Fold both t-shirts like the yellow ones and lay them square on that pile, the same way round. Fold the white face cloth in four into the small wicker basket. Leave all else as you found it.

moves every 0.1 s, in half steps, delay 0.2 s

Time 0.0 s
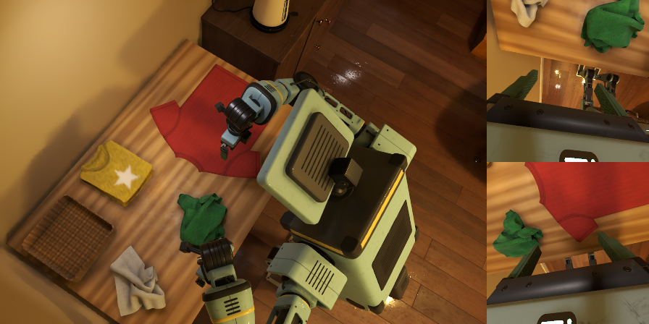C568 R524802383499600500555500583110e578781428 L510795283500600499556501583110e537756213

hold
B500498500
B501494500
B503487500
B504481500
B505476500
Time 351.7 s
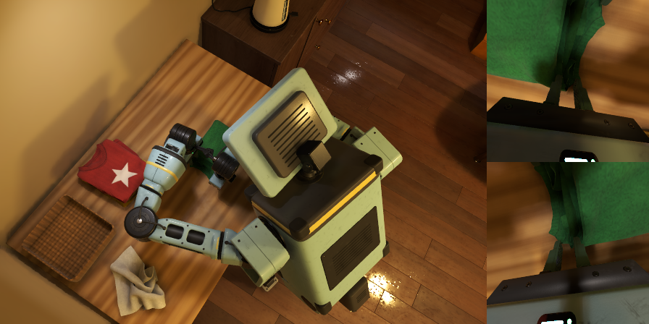C568 R515848368495599513553492584023e564792422 L487848386513599502447508416024e456799313

R498484498498500502500 L498484498496500501500
R500476498498500502500 L498476498496500501503
R500468498497500504500 L500468498496500501500
R498462500497500504506 L500462500496500501503
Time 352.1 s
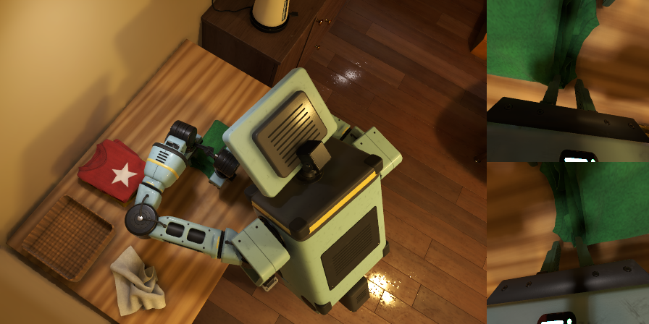C568 R514846367493599509553496584029e565793424 L486846385511599497447504415032e456797315

R498458500 L498458500
R500456500498500502500 L500456500496500499500
R507470516 L510470514e507478526
R519490538500500502500e526490534 L524490533e512486543
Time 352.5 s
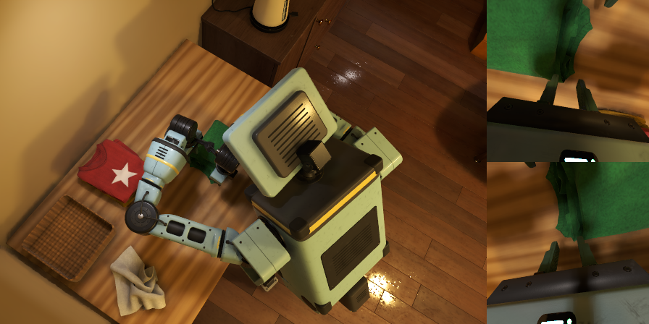C568 R514837367491599507553499585035e566789425 L486837385510599495447501415035e456794317

R525500550 L530500544e514496545
R525502552500500500506 L532502547500500500503e517502550
R525504550500500500500 L530502544e518500546
R525502550 L530502544500500498500e520498547
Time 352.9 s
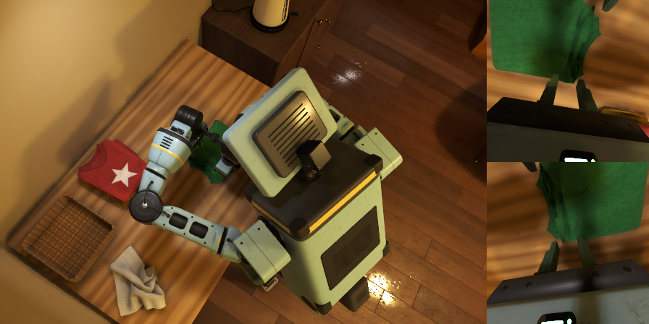C568 R518835375489599507553500585035e571787431 L491835392511599493447500415035e459791324

R525502550 L530502544e522498547
R525502550 L530502544e524500547
R525502550502500500500 L530502544500500500500e527498550
R523502549 L530504544500500500505
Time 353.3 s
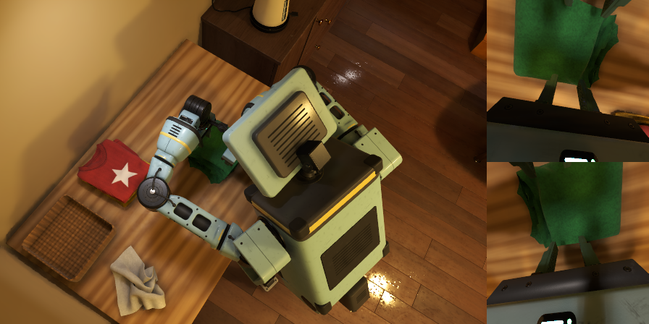C568 R524835386489599507553500585041e579788439 L498835402512599493447500415038e463791334

R516502534500500500503 L521502530
L508500512500500500497
R500500500500500500496
hold
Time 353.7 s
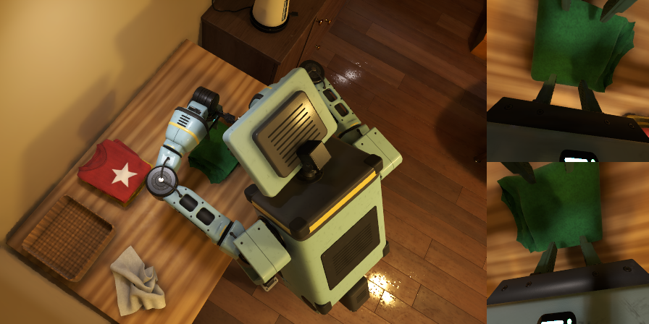C568 R528836394488599507553500585044e587789446 L503836409511599493447500415043e469791343

hold
hold
hold
R500524500 L500526500
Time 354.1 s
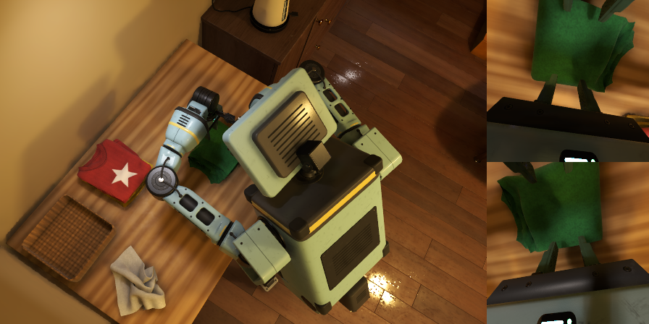C568 R528836394488599507553500585040e588789446 L503836409511599493447500415040e469791343

R500550500 L500550500
R500556500 L500556500
R500548500 L500548500
R500538500 L500538500
